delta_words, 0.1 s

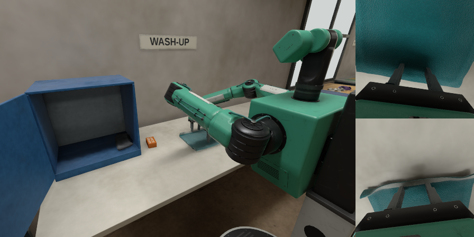R 135 576 1171, 0 100 -1, 86 1 51, 54. L 232 576 1015, -1 100 0, 86 1 50, 53. Base. Camera 607, 0 38 92, 100 0 0

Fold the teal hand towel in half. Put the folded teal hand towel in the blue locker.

R right 1 down 16 tipaway 0 L down 15 near 2 tipaway 0
